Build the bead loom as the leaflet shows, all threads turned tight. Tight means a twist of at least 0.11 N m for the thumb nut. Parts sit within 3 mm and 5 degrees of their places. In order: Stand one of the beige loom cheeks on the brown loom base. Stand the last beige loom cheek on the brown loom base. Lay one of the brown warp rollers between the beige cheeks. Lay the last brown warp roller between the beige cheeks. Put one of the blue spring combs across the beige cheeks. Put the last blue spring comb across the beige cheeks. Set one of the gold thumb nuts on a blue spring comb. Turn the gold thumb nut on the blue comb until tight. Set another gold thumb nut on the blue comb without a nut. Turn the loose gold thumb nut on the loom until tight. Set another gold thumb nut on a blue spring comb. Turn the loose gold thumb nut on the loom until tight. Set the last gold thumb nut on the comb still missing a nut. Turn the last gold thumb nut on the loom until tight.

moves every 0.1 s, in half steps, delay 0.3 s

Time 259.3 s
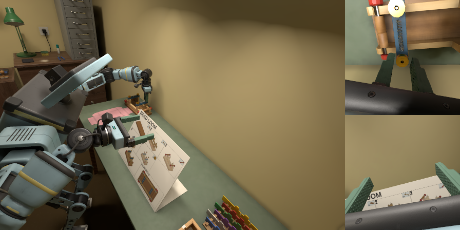C533 R490594374584506554554503416110e406621285 L468664546501600500442500581029e393624558

L500500500500386500500
L500502500500386500500
Re500502500 L500500500500388500500e498494500
L500500500498388500500
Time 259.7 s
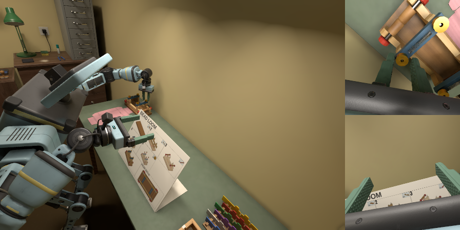C533 R490593374584506554554503416110e405621285 L468663546501600500400501509029e393623558

L500500500498388500500
L500502500500414500485
L500502500500458500500
hold
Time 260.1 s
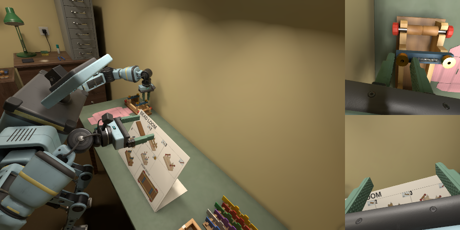C533 R490594374584506554554503416110e406621285 L468663546500600500428500431029e393623558

hold
hold
hold
L500500500500548500490
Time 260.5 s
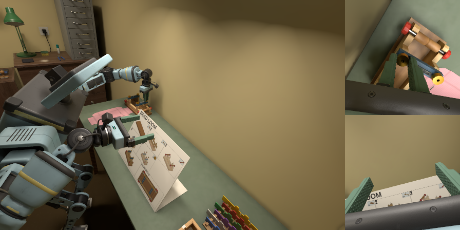C533 R490594374584506554554503416110e406621285 L468664546501600500451500413021e393623558

L500500500502596500500
L500500500502610500500e500498502
L500500500500610500500
L500500500500612500500
L500500500500614500500
